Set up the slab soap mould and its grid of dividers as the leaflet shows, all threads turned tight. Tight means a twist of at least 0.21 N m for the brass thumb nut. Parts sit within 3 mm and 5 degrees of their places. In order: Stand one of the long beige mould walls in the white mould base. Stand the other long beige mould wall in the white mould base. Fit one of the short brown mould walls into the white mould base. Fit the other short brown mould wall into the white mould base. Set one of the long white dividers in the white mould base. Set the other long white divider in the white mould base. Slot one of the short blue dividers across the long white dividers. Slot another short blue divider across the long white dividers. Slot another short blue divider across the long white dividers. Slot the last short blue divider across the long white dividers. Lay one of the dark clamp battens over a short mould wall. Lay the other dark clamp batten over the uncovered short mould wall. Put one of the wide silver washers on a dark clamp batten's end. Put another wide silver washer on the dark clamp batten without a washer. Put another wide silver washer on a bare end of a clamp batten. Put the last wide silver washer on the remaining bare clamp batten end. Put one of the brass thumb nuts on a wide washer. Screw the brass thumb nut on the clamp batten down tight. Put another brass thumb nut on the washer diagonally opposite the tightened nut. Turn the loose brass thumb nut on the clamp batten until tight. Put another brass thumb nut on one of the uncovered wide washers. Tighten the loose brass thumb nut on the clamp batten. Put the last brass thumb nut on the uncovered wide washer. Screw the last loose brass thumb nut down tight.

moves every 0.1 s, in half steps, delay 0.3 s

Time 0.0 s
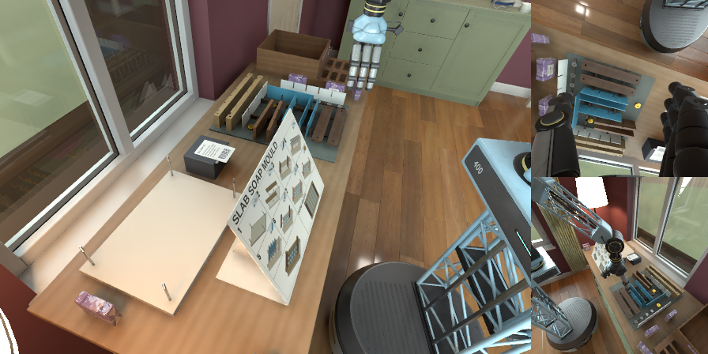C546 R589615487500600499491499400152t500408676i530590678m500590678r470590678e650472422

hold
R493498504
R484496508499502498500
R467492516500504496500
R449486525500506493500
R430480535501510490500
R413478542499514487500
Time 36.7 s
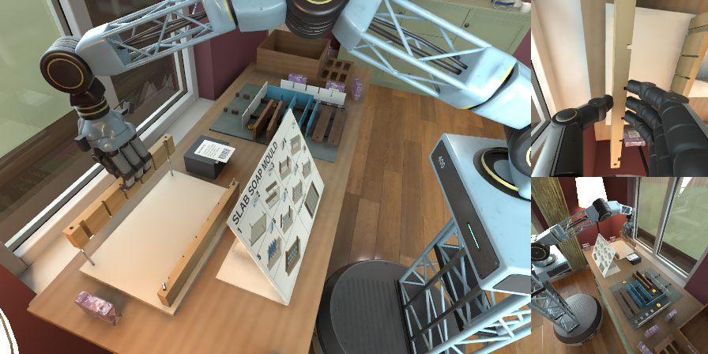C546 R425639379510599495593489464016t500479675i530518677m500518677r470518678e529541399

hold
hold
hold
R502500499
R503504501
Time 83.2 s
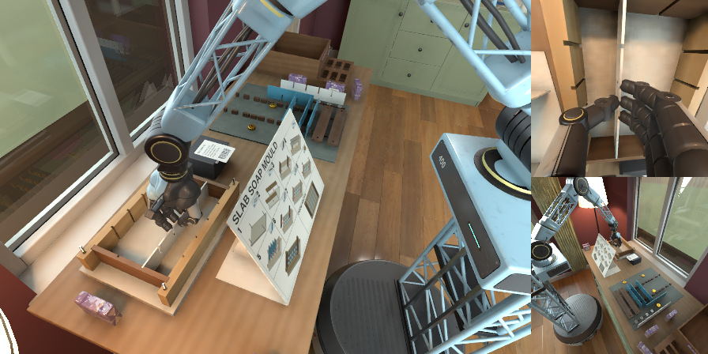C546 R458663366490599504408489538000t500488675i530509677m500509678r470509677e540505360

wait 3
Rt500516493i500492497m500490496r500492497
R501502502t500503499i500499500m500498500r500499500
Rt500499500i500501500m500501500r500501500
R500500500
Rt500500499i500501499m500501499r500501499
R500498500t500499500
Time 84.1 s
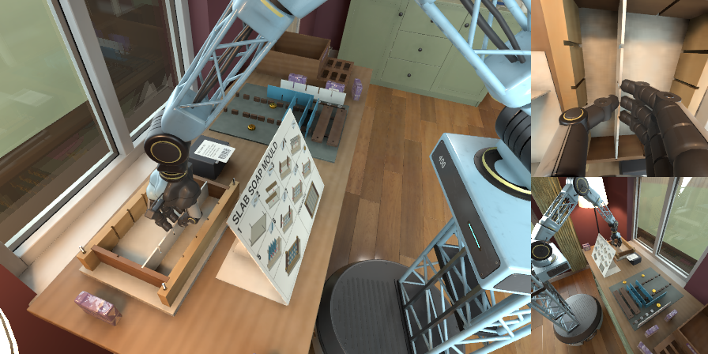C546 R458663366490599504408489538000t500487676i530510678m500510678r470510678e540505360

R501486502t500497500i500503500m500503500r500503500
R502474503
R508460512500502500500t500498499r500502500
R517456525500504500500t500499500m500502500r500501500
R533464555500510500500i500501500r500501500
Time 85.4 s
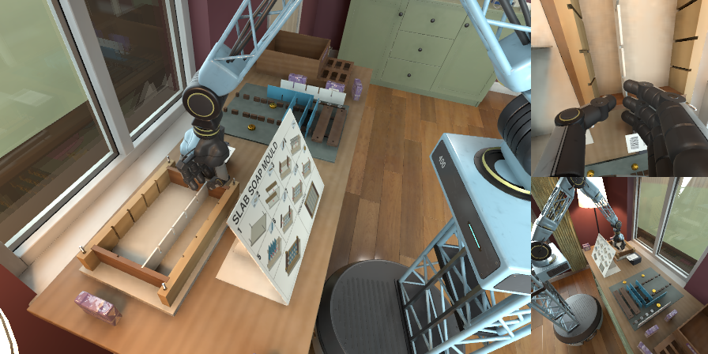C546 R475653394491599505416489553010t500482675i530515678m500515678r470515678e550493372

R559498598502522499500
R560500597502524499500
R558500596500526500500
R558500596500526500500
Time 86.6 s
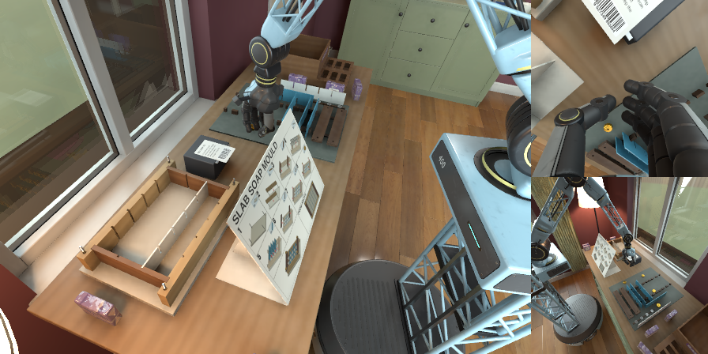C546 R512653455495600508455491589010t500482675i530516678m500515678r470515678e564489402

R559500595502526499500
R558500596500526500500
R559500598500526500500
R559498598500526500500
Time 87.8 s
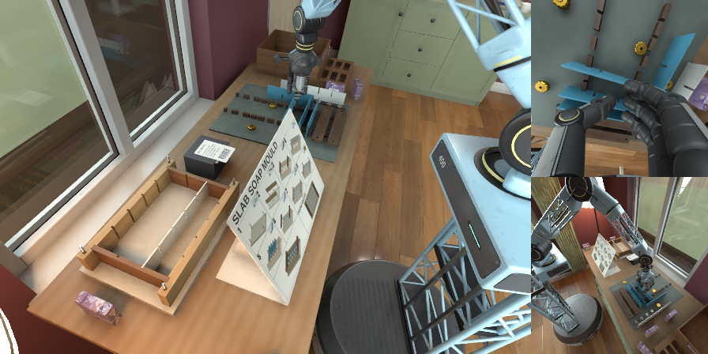C546 R549653519501600508510492599010t500482675i530516678m500516678r470515678e577502435

R559502595500518500500
R555506593502516499500
R551510583503514501500
R536518560501510502500
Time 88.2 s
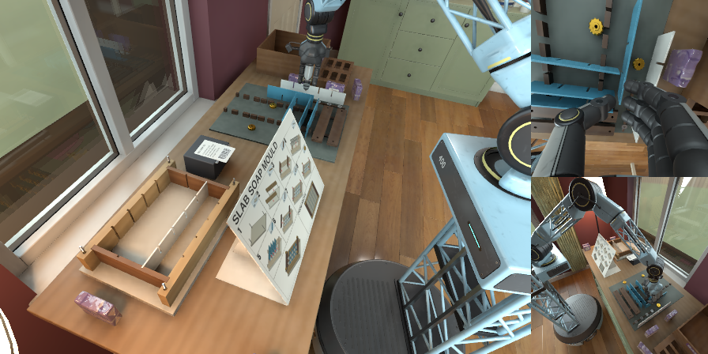C546 R561653539503600508524492597010t500482675i530516678m500516678r470515678e582510446

R523524535500506500500
R509520513
R499514503
R500506500503500501500
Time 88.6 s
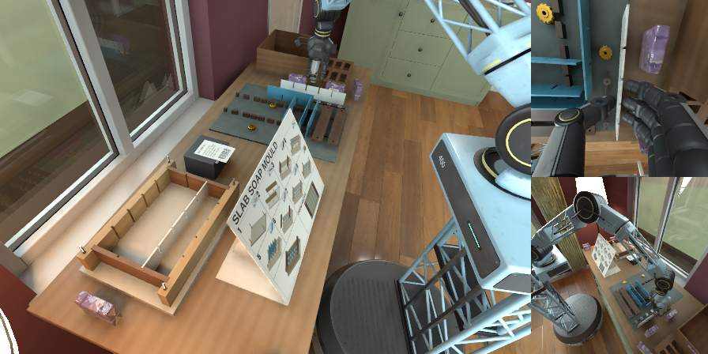C546 R570656552503600508532492595010t500482675i530516678m500516678r470515678e585519454

hold
hold
hold
R495506496502498499500
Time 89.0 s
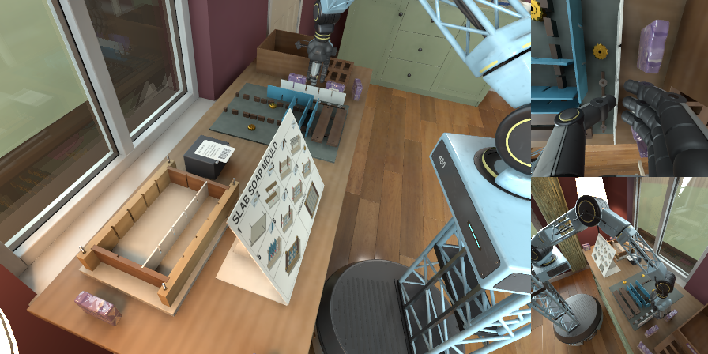C546 R570658553503600509532491594010t500482675i530516678m500516678r470515678e585520455

R493514493
R493524493502498499500
R499528498
R500526500
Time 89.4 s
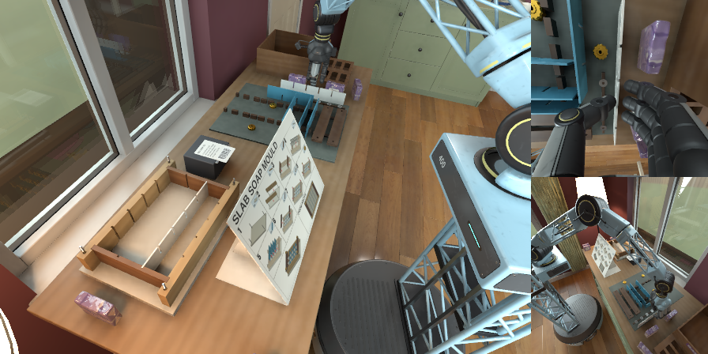C546 R569659552503599509531490595010t500482675i530516678m500516678r470515678e584521454

R500518500
R500510500
R500506500
hold
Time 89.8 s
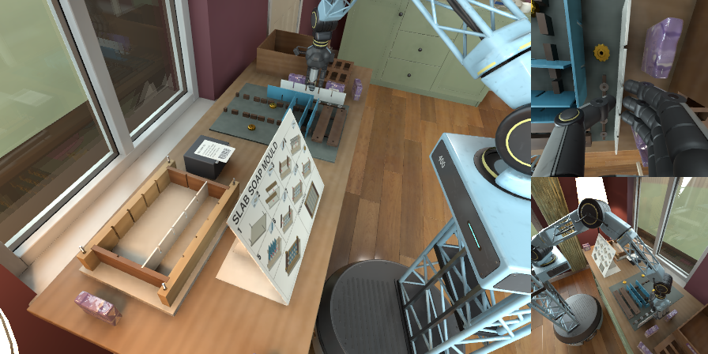C546 R569665552504599510531490595010t500482675i530516678m500516678r470515678e583524456

hold
hold
Rt500502500i500497500m500497500r500498500
Rt500504500i500496500m500495500r500496500
hold
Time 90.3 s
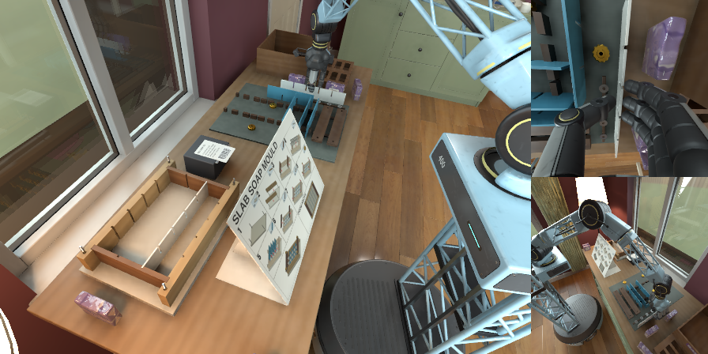C546 R569665552504599510531490595010t500482675i530516678m500516678r470515678e583524456

Rt500504500i500496500m500495500r500496500
Rt500504500i500496500m500495500r500496500
Rt500499500i500496500m500499500r500496500
Rt500501500i500499500m500499499r500501500
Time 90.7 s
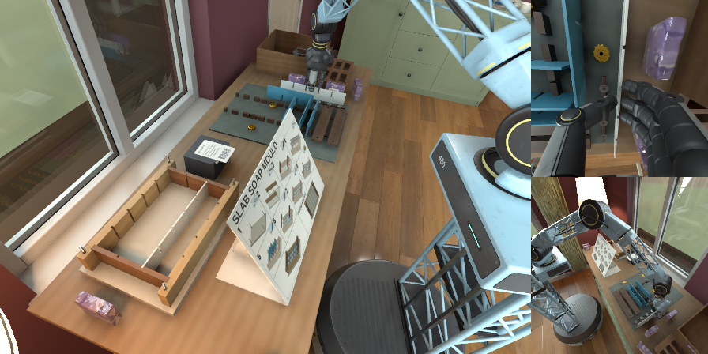C546 R569665552504599510531490595003t500485675i530512678m500511678r470512678e583524456

Rt500511495i500496498m500494497r500497498
Rt500521490i500491496m500489496r500491496
Rt500527485i500486493m500485493r500487494
R500492500i500487494r500486494
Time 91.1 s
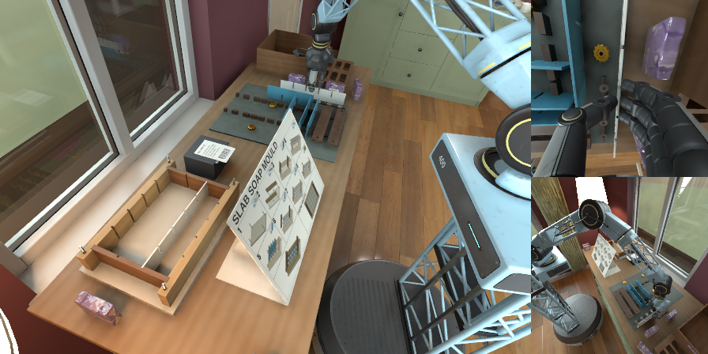C546 R569665552504599510531490595002t500485676i530510678m500510678r470510678e583524456

R500480500i500487494m500485493
R502460499
R502442499
R494426492500498500500
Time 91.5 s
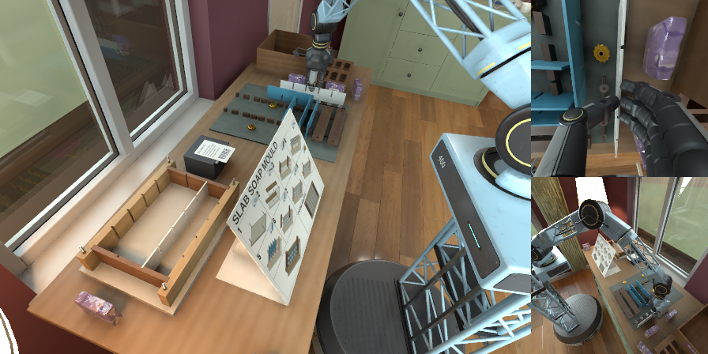C546 R569665552504599510531490595000t500488675i530509677m500509678r470509677e583523455

R484420477500496500500
R467432455500492500500
R449460428500488500500
R436484413499484498500
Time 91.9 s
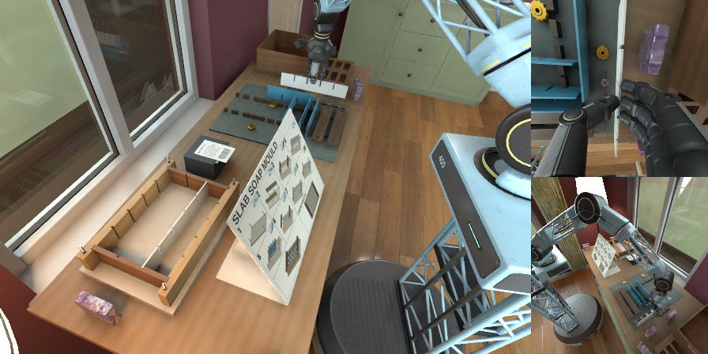C546 R568652551503599510530489595000t500488675i530509677m500509678r470509677e584514450

R432494406499482498500
R433494405500482500500
R435496404500480500500
R435494407499480498500
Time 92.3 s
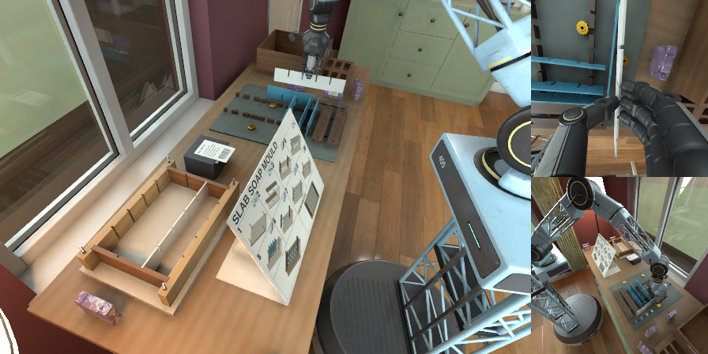C546 R559645538503599511522489597000t500488675i530509677m500509678r470509677e581505442

R433496408499478498500
R433496408498478501500
R435496407498476501500
R433496405497476499500
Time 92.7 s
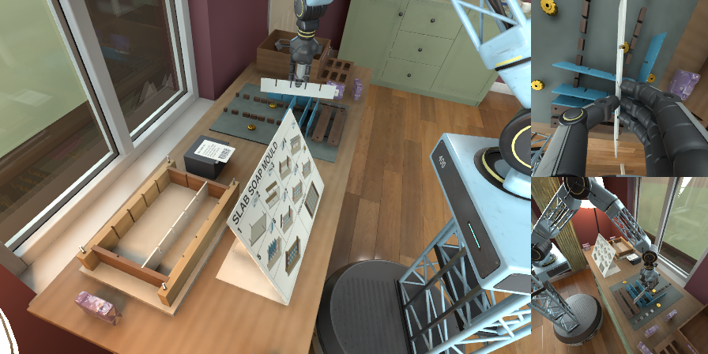C546 R544644516501599511506489599000t500488675i530509677m500509678r470509677e575496427

R432496406499476498500
R433494408500476500500
R435494407500474500500
R435494407498474501500
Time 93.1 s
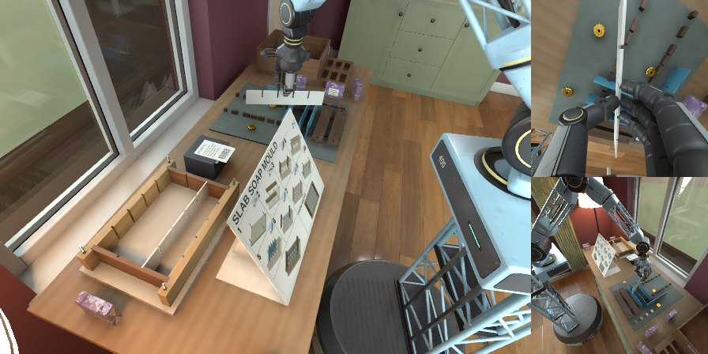C546 R532643499499599511491489599000t500488675i530509677m500509678r470509677e573492419

R435496407498474501500
R435496407499474498500
R433496405500474500500
R432496406500474500500
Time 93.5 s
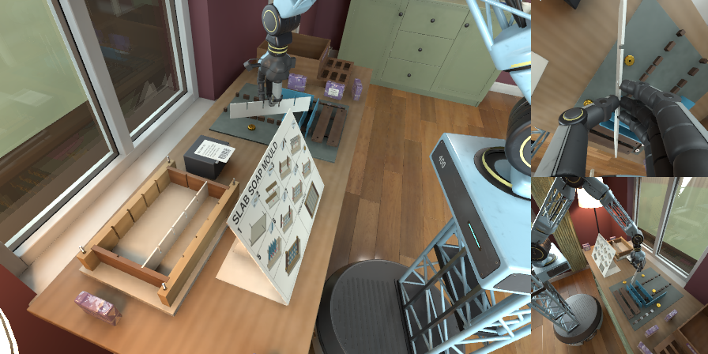C546 R516642477497599511471489595000t500488675i530509677m500509678r470509677e568488407

R436496408500474500500
R435496407498474501500
R433496405498474501500
R433494408500474500500e485502467
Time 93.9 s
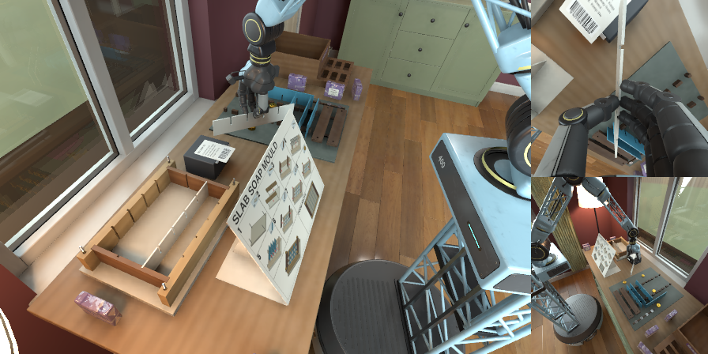C546 R502641457496599510453489588000t500488675i530509677m500509678r470509677e564487397

R433496408500474500500
R435496407500474500500
R435496407498476501500
R435496407500476500500t500524487
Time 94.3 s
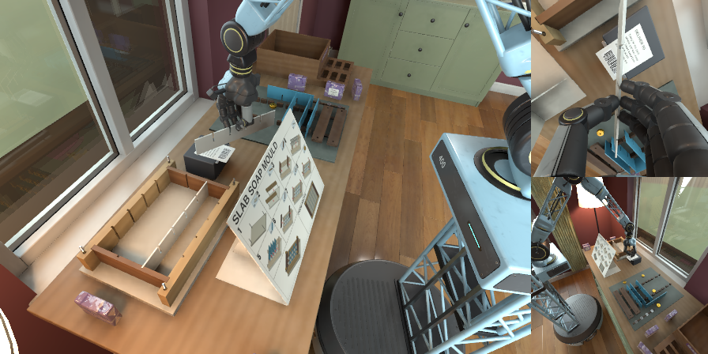C546 R490641440494599509439489579000t500488675i530509677m500509678r470509677e562487391

R433494408500476500500
R435494407500476500500
R435494407498478501500
R436496408498480501500
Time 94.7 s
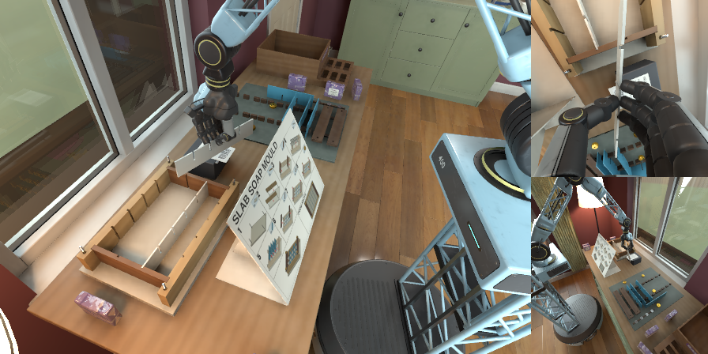C546 R475640418493599508425489565000t500488675i530509677m500509678r470509677e556489381

R435496407500480500500
R432496406501480502500
R435498407499482503500
R435502411498484501500
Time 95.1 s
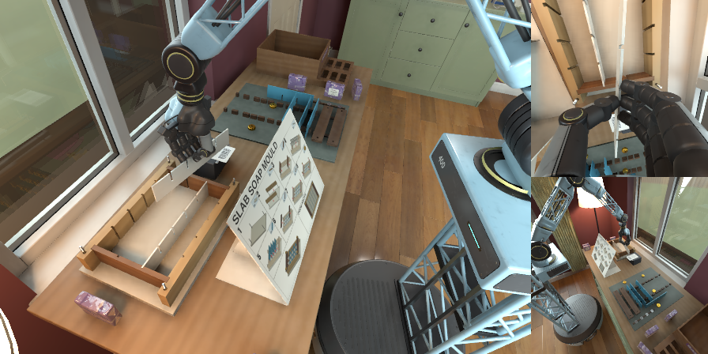C546 R461639398491599506415490552000t500488675i530509677m500509678r470509677e551493373

R439508413500484500500
R452522433501488502500
R476536465
R493536493
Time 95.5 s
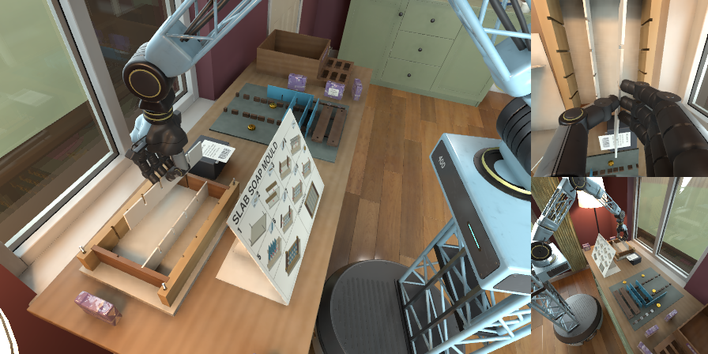C546 R448639379491599505409490541000t500488675i530509677m500509678r470509677e544499366

R501524504498500501500
R501510502
hold
hold
